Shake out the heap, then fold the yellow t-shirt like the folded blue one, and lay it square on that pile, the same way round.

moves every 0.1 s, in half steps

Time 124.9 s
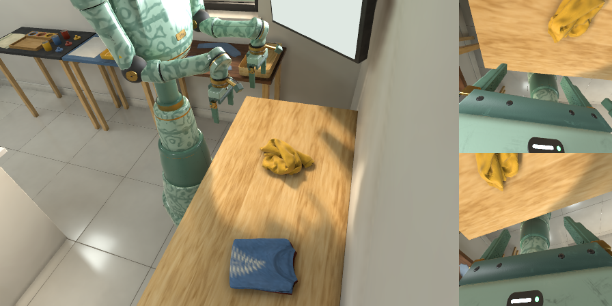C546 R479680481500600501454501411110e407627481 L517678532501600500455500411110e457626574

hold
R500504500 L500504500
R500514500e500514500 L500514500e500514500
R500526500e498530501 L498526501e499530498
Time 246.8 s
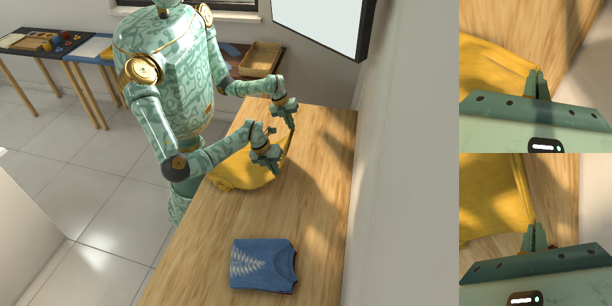C546 R527720435540591491585460466004e445664398 L551720498537591481586459470003e479696553

L500502500
Re500504500 Le501504497
hold
hold
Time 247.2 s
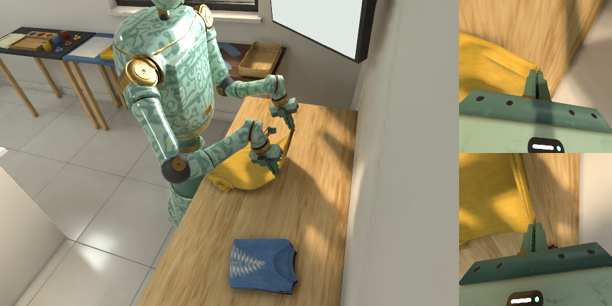C546 R526720435540591491585460466004e445665398 L551720498536591481586459470003e479696552

hold
hold
hold
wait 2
R512504497498500501500 L511504498501498502500
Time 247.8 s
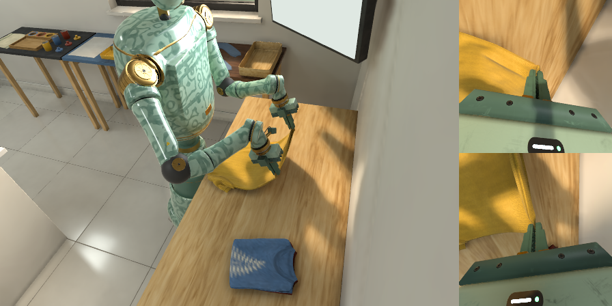C546 R527720435540591491585460466004e445665398 L551720498537591481586459470003e479696552

R524510494499500503500 L524508496502498503500
R531512492 L530510495502500503500
R532510494502500503500 L529512493
R530508495 L527510494501500502500
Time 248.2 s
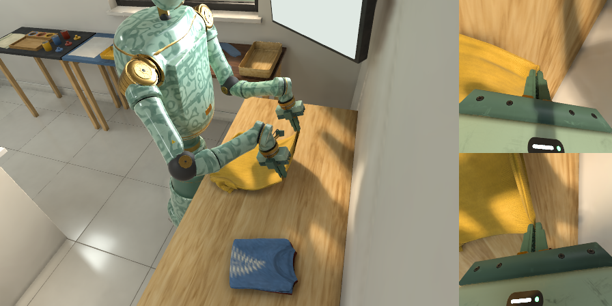C546 R534723433537592492586462466004e450665400 L558723497534592483588462470003e484694550

R531510492499500503500 L527510494501500504500
R531510492499498503500 L527510494
R531510492502498503500 L529510493501500502500e532486498
R529510493502500503500 L529510493502500503500
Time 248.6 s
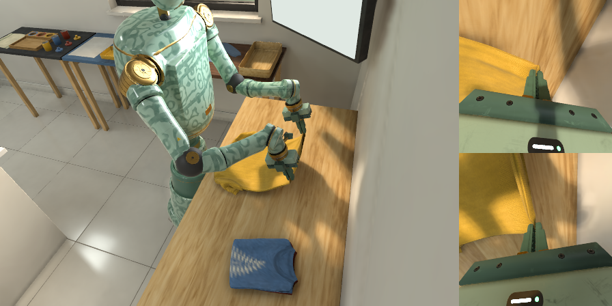C546 R540725431535593493587465467004e455665404 L564725495532593484589465470003e491691549

R526510493 L526510495
R517504496 L515506497
R506500498
hold
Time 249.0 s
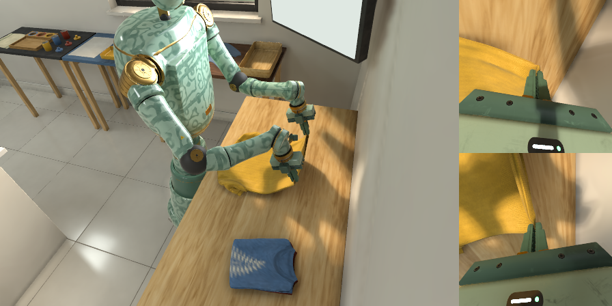C546 R544726430534594493588465467004e458665406 L567726495531594484589465470003e494689548

L498498501
R498500501
R498506501 L500506500501500502500
R498520501e501524502 L500520500e504518499
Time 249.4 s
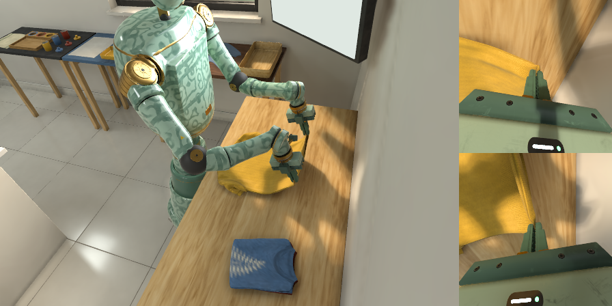C546 R543727431535594492587465467004e458666406 L567728495530594484589466470003e494689548

R500536500501500502500e501546502 L500534500e503540501
R500550500e501558502 L500548500e500550500
R500550500e499556503 L500550500e500548500
R498544501e500550500 L498546501e500546500
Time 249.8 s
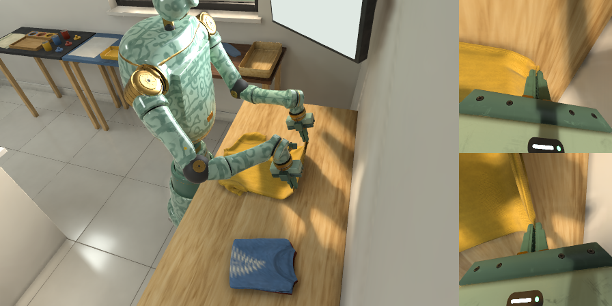C546 R543738431534594493588466466004e458677407 L567738495530594484589466470003e495698548

R498538501e501548497 L498540501e500546500
R500540500e501548497 L498538501e502546499
R499532498e501546494 L500530500e501546497
R500516500e500536493 L500516500e501536494
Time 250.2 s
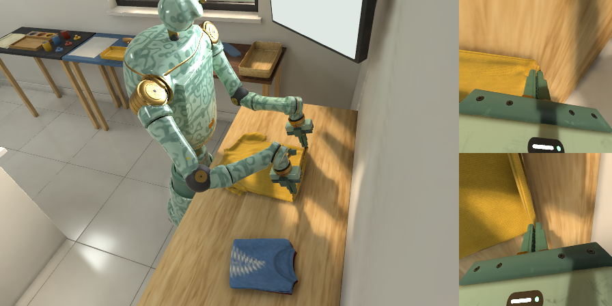C546 R543746430534594493588466466004e458687406 L567746495530594484589466470003e495708548

R498502501
hold
hold
hold
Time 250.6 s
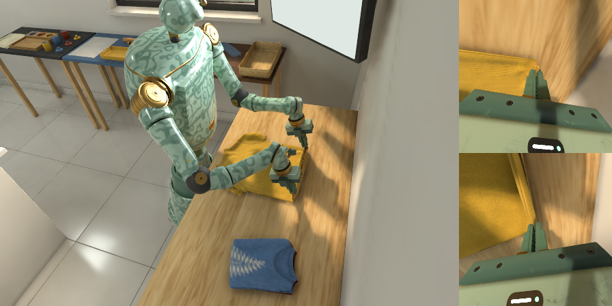C546 R543746431534594493588466466004e458689405 L567746495531594484589466470003e495710548

hold
R511504498501500504500 L511504498501502504500
R522508493503500508500 L521508496501502509500
R526510493503500512500 L524510494503502512500
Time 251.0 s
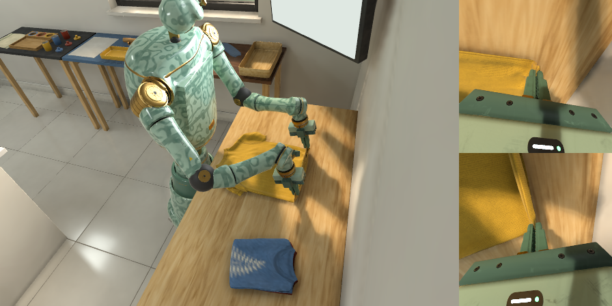C546 R546747430530595494589470466004e461689407 L570747494526595485590470469003e498708546

R523510495503500512500 L522510493505502511500
R518508495504500509500 L518510495504500509500
R516508495504500509500 L515510497504500509500
R514510496504500509500 L514510496502502511500
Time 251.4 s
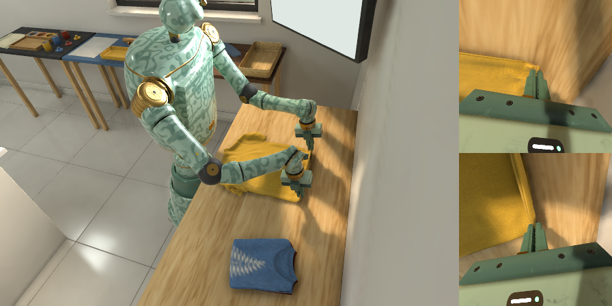C546 R551749428522598497591479465004e468687412 L574750493518598488592479467003e505702542

R512510497504498509500 L512510497502502511500
R509510496504498509500 L509510499504500509500
R508510497502500511500 L506510498504500509500
R506510498501500509500 L505510497503500508500
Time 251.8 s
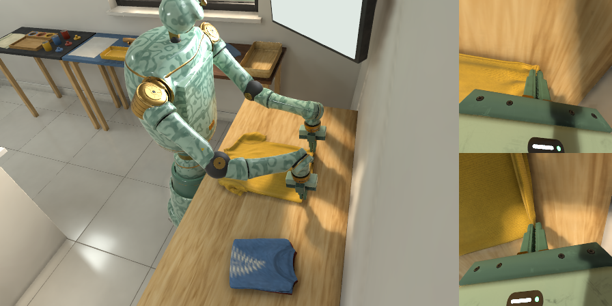C546 R553752428514599500593487466004e474685417 L576752492510599490593487467003e510696539

R504510499503500508500 L503510498503500508500
R502506499
L500500500
hold
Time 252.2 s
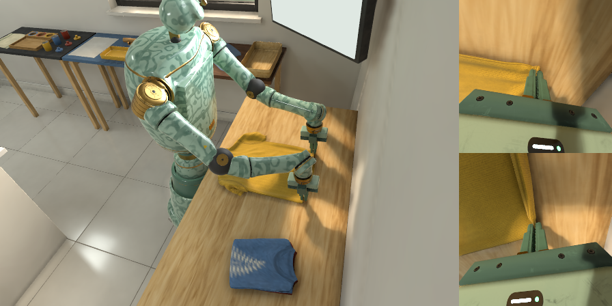C546 R553753428512599501593489466004e476684420 L577753492508599491594490466003e513693538

hold
hold
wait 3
R502500499498500497510 L502498499498500497510
R504500499497500492515 L503498498497500492516
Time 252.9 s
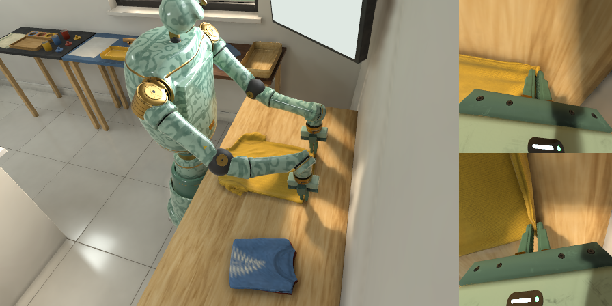C546 R554754427514599500593487466019e476684420 L577753492510599490593488467018e512693538

R506498498497500492500 L506498498497500492500
R508498497497500492509 L509496496496500491509
R509498496497500492500 L509498496496500491500
R509498496496500491500 L511498498497500492500
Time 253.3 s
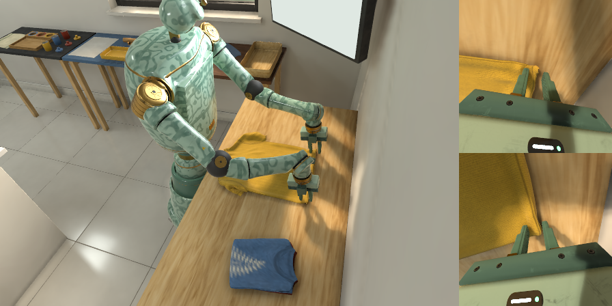C546 R556753427519598498592481466028e474685419 L579753491516598488592481467028e511696540

R512498497497500488500 L514498496496500491500
R516498495497500488500 L517496494495498489500
R519498492495502489500 L520496494497498488500
R521498491495502489503 L522496493497500488503
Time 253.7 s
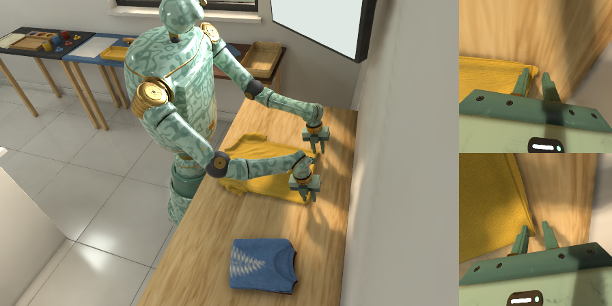C546 R559753425527596495590473466028e474686418 L582752490523596486591474468028e511696540

R519496492497500488500 L519496492495500489500
R514494496497500488500 L513494494495500489500
R506490498496500493500 L506490498501506490500
R500482500493500497500 L501484502506512491500
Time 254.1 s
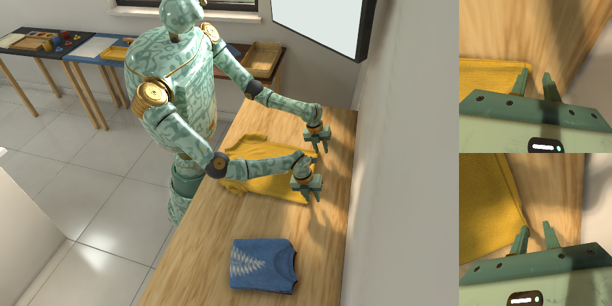C546 R562751424534594492588465467031e473686418 L586751489531594484587465466031e511697541

R497468502493500497500 L496476505507514493500
R493458504494500499503 L493468504507514493503
R490448507494500499500 L490462507507514493500
R488448508 L488460508508512495500e494510513
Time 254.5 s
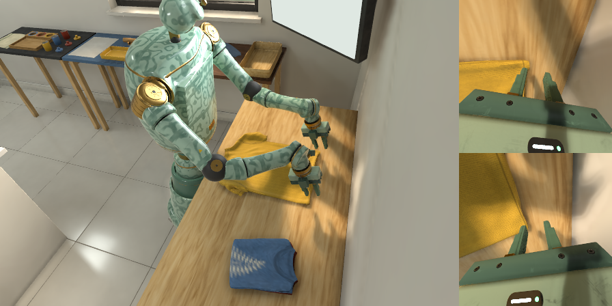C546 R560742425535593488587463469034e471685414 L584744490534593486581463455034e509699543

R492466505497500499500 L490476507505508497500
L497492502
hold
hold
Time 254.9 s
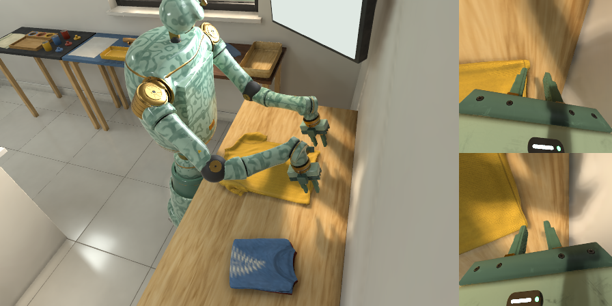C546 R560739426535593487587462469034e471684412 L583742490535593486580463452034e509700545

R498498501
hold
hold
hold
R478490524501490502500 L497498502504510499500
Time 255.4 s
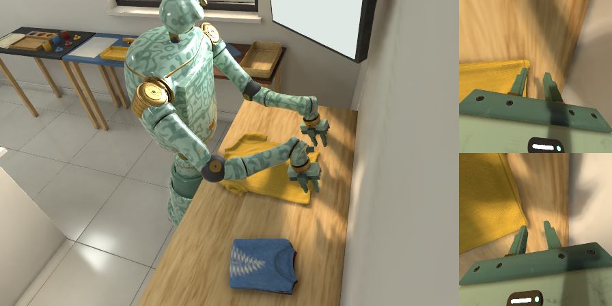C546 R560739426535593487587462469034e471684412 L583742490535593486580463452034e509700544

R455482548502478506503 L493496504508520497500
R448480555502474506500 L492496505509524496500
R450482559503474508500 L493498507509524496500
R452482558503474508500 L493498504508524497500
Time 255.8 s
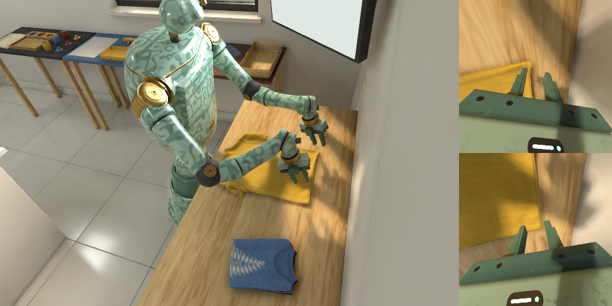C546 R551736435534594493592465482037e466685409 L582741491535593487571465439034e509701546

R453484559503474508503 L493498504509524499503
R453484559501474509500 L492498505509526499500
R456486560501474509500 L493498507508524497500
R457488562503474508500 L493498507508524497500
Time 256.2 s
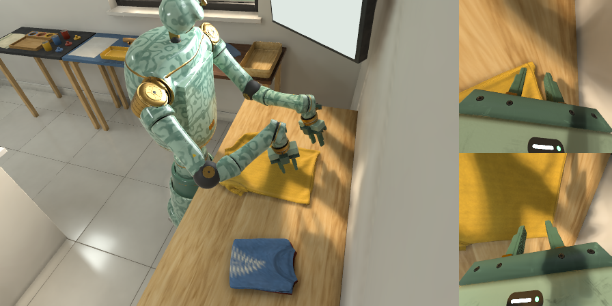C546 R540732450529596501596471502040e465685407 L580741493534593487556468423037e509701549

R458490563503474508503 L493496504508524497500
R460490559503474508500 L493498504509524496500
R461492561503474508500 L492498505511524498503
R463496560503474508500 L492496505509524499500
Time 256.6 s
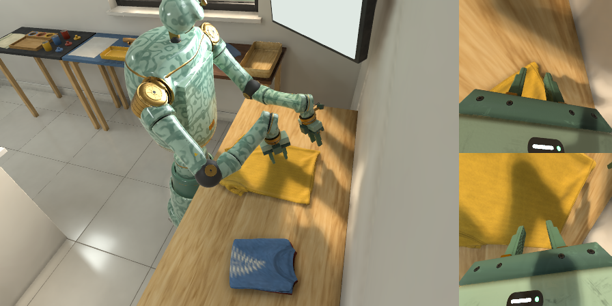C546 R531730463523597508595476521043e466685409 L579741494534593487540473412039e509702551

R466496561502472506500 L494496506508524497500
R467498562499474506500 L493498507508524497500
R468500561498474504503 L492498505508524497500
R470502560499474503500 L492498505508524497500e507496514
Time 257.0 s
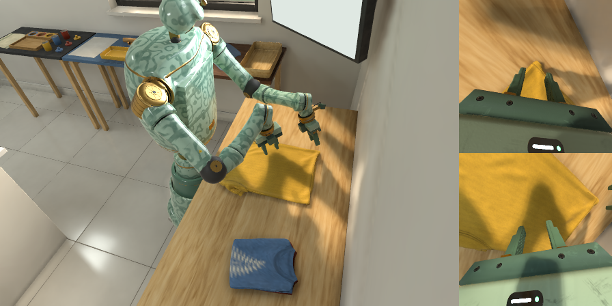C546 R524729477518598511589479540046e470686414 L577740495533593487522478405040e510702554

R473500561498474501500 L493498504511524498500e508496516
R474500562497474502500 L493496504511524498500
R474502562497474502500 L493498504508524497503
R477502563498474501500 L493498507508524497500
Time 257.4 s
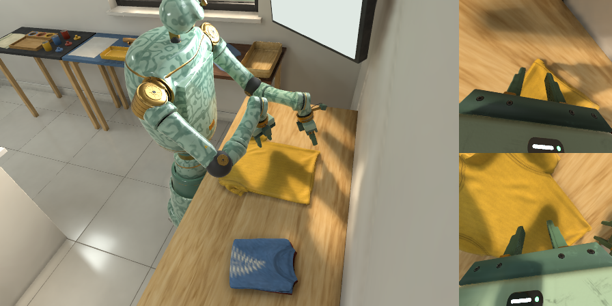C546 R519730490514598512580481557046e475687421 L576740496533594487504485401043e511702557

R476504566498474501503 L492498505509524499500
R478504565498474501500 L493496504509524499500
R480504565498474501500 L494496506508524497500
R480506565497474502500 L493498507508524497500
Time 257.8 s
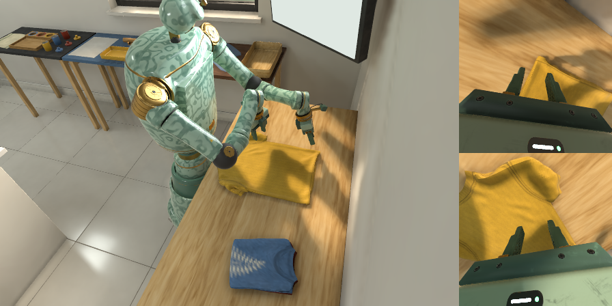C546 R514731504511599513567483572049e479688431 L575739497532594487485492401043e512702559

R483506566498474501500 L492498505508524497500
R484508568498474501500 L492498505509524496500
R486510566498476501500 L493498504509524496500
R487512568498476501500 L495498503504514499500
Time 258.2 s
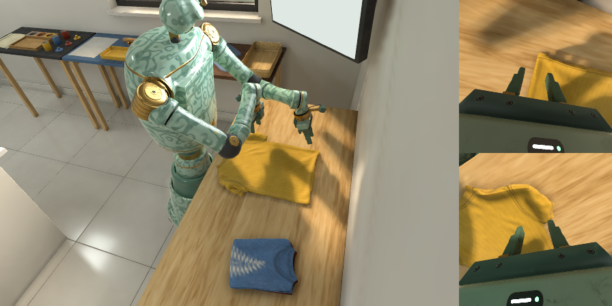C546 R511733519507599513552486584049e483688444 L573739498533594488467499406043e512702562

R489512564498476501500 L498498501
R493506540498484501500e497506540
L499498498500500500500
L499498498
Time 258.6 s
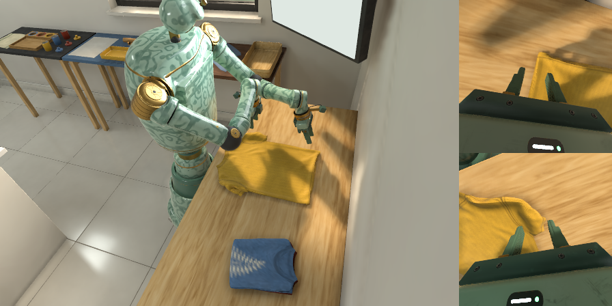C546 R509734528504599512542487590049e483689453 L573739498532594488465499406043e512702562

R499500498
R498502501 L500502500
R502512506497498499500 L502510496
R505524508496496501503 L506520491501500502500
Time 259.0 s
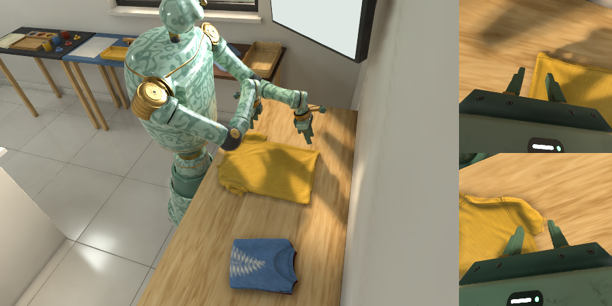C546 R509736528504599512541488590049e483689454 L573740498532594488466500406043e512701561

R507528510496496501500 L510524489
R507528510497496502500 L508524490501500502497
R507526510496496501500 L506522491501500502497
R504526507496496501500 L505520492
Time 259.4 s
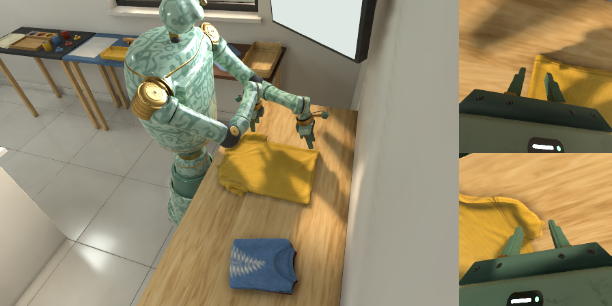C546 R511742531503600508539491592052e482690459 L575746496530595489466500406040e513700558

R504526507496494501500 L505518492
R502524503494494502500 L504518495
R499522503494496502500 L502518499501500502500e506494498
R501522502496496501500 L500516500e510492501
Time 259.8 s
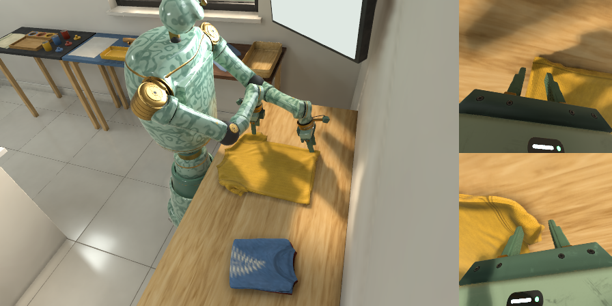C546 R512748532501600504535496594052e481691463 L576750494530595489466500406040e514699557

R501524502 L499514498e509492503
R500522500 L500512500498500501500e508494505
R497520499 L500510500e507494503
R500520500 L500510500e507496503
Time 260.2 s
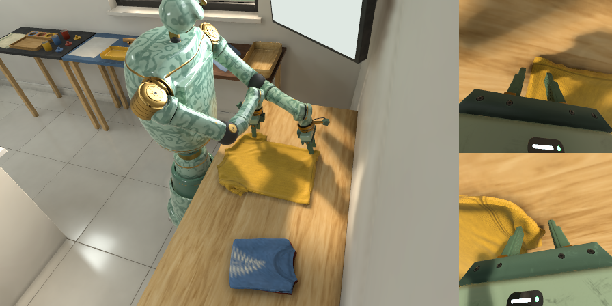C546 R512753532501600503534497594052e480692465 L576753494529595489466500406040e515698557

R500518500 L500510500e504498502
R500516500 L497508499
R499512498 L498504501
hold
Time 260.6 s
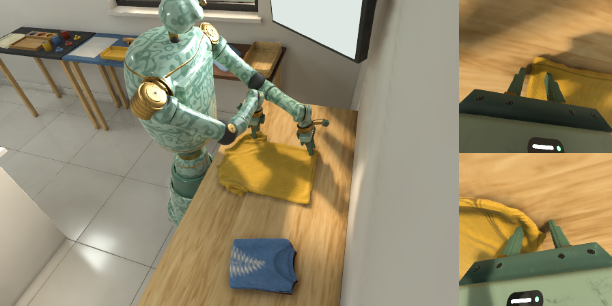C546 R512755532501600503534497594052e479693466 L576754494529595489466499406040e516697558

hold
R499510498
R499510498500502500494 L500504500503500501494
R497510495 L499504498
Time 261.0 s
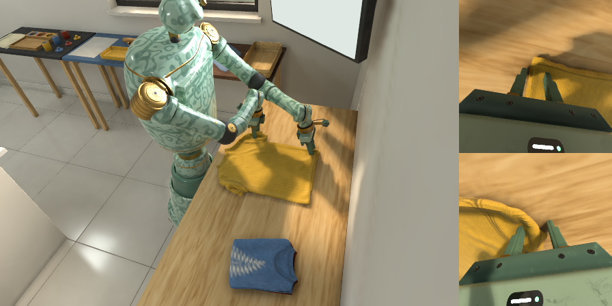C546 R512755532501600502534498594046e479693466 L576754494529595489465500406033e516697557

R496510493503500501492 L499504498500500500494
R497510492 L498504497500500500500
R497510492503500501492 L498504497500500500494
R495510489 L497504495
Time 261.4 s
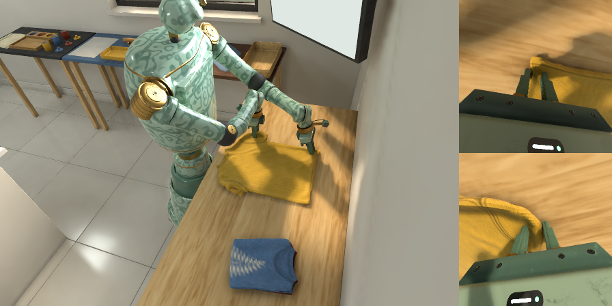C546 R511755530502600503534497594029e479693464 L576754493529595488465499406021e516697557

R496510491500500500493 L497504495501500502495
R495510489 L497504495
R496508491501500502492 L497504495502500499494
R495508489 L498502494
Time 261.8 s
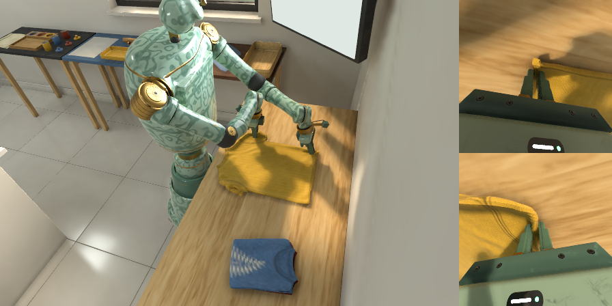C546 R511755529501600503534497594014e479694462 L575754492529595489465500406010e516697556

R496508491500502500494 L497502495500500500497
R496508491 L497504495
R496508491 L498502497500500500495
R495508489 L497502495
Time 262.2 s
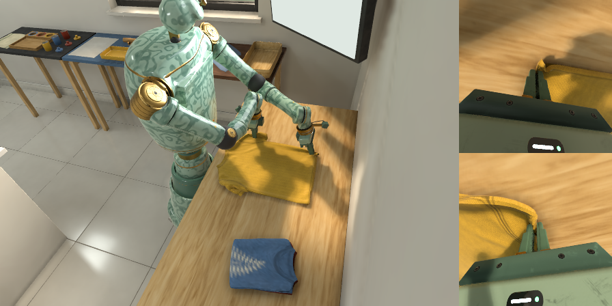C546 R510755528502600503534496594007e479694460 L575754491529595489465500406003e516697555

R496508491
R497508492 L498502497
hold
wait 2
R498498497501500502500 L500498500
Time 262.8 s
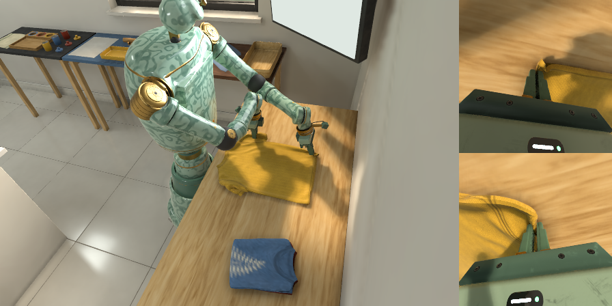C546 R510755527502600503534496594007e478694459 L575754491529595489466500406003e515697555

R498486497503500501500 L499492498502500499500
R499478496504500499500 L499488498503500498500
R498474494505500497495 L498486497503500498500
R496472493505500497500 L498486497503500498500
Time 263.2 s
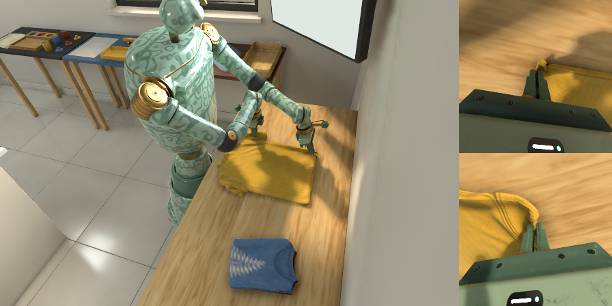C546 R510751526503600506534493594004e479694456 L575752490530595491465502406003e516697554

R495470489506500498500 L498486494503500498500
R493468486508500497500 L497486492502500496500
R492468481508500497500 L496484491504500495500
R490468478508500497500 L493484490505500497500
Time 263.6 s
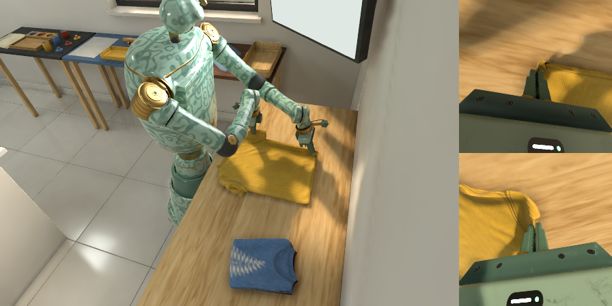C546 R509744523505599512534487593004e479693448 L574749489533594493465505406003e516697553

R490468473509498499500 L494484487505500497500
R486472468509498499500 L496486486504500495500
R484474465508500497500 L495486484504502495500
R484476460508500497500 L492486481505502497500
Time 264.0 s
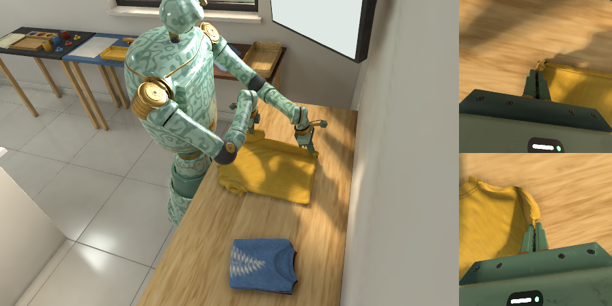C546 R506738517507598518533481592004e478692438 L573746486535593496465509407003e515696550

R484480458508500497500e478504448 L491488479505500497500
R482484454509500499500e470508446 L491492479504500495500
R482488454509500499500 L492494481504500495500
R482494454509500496500 L493494478504500495500
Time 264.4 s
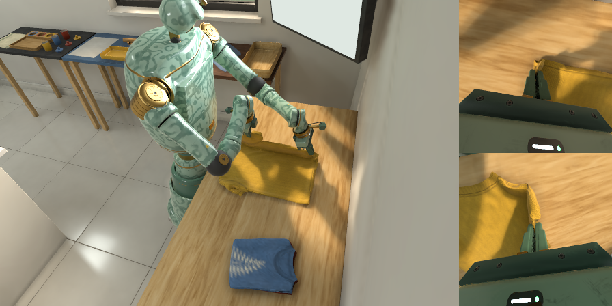C546 R502734506509596525533473591004e472693425 L571744481538592499465513407003e515695545

R482500454509500496500 L492496477504500495500
R479504454511500498500 L490500478504500495500
R482508457508500497500 L492502481505500497500
R484514460508500497500 L494506483505502497500
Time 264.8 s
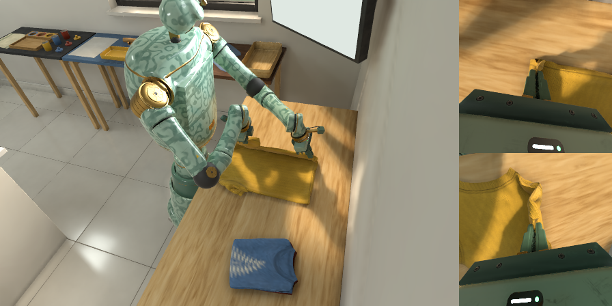C546 R498735496512594532532466589004e461695414 L570744476541591502466517408003e513693540

R486518464509500496500 L494508483504502495500
R485522467509500496500 L492508484504500495500
R488524470508500497500 L494508487504500495500
R489526476508500497500 L495510489504500495500
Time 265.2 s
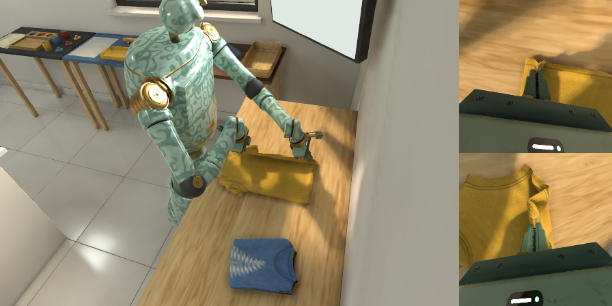C546 R496739488514592538531460586004e450696406 L568746473544590504466521408003e512692535

R491528479508500497500 L497512492
R494528483508500497500 L497510492503500498500
R494526487508500497500 L497510495505502497500
R495526492508500497500 L498512497
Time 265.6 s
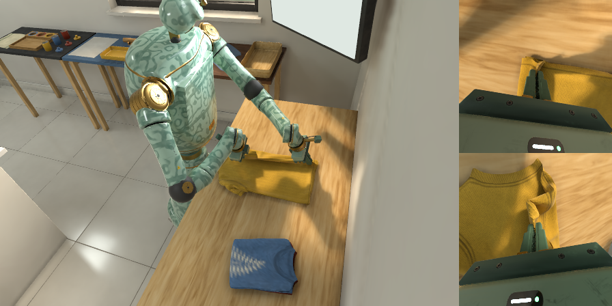C546 R494746485516589543530454584004e442697403 L568749471546588507466525409003e511691532

R496524493506500498500 L498512497502500496500
R498522497506500498500 L499508498
R499518498e482510505 L497508499502500499500
R498512501502500499500e486508504
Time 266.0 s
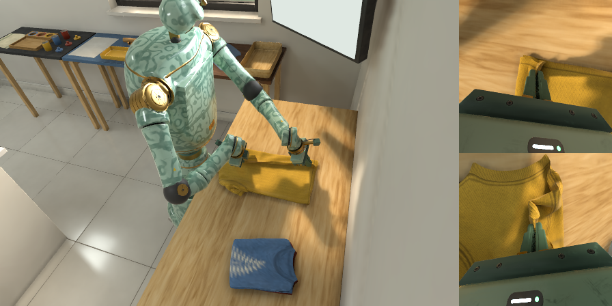C546 R494751484517587546530451582004e437698403 L568751471548587508467527410003e510690530

hold
hold
R500498500
R500498500498500501510 L500500500500500500510
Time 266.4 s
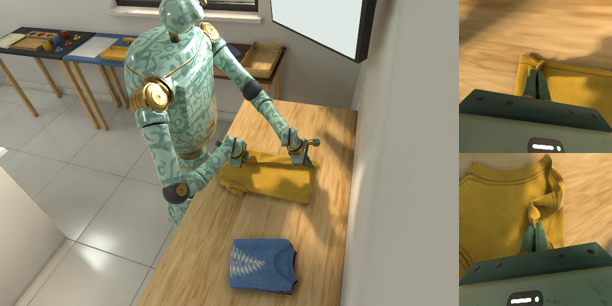C546 R494751484517587546530451582004e437699403 L568751471548587508467527410003e509690530

R498498497491500504506 L499500498493500500506
R497498495482500505514 L498500497487500502513
R498498494478500507500 L497500495485500503500
R497498492477500508512 L497498492485500503508
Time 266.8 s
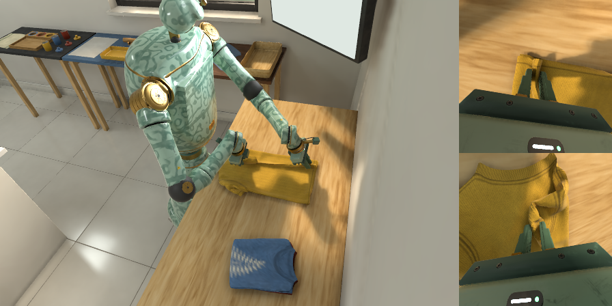C546 R493751482513593535532463587027e442698405 L567751470547588500466518408024e510692533

R497498488477500508500 L496500491485500503500
R497498488477500508500 L495500489485502503500
R497498488 L494498487
R495500484 L494498487497500499500
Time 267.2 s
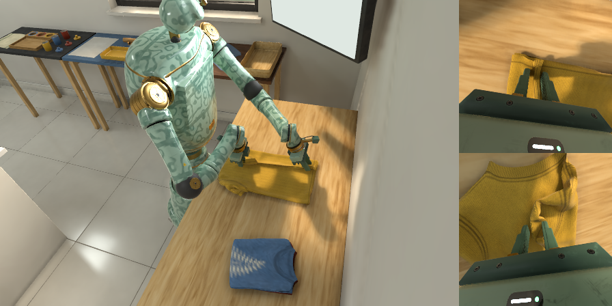C546 R493751480509597523533476591026e448697407 L566751467545589493465510407024e510694536

R493500478498500501500 L491498479
R494500473 L492500477
R496498472 L492498477
R495498470 L491498479
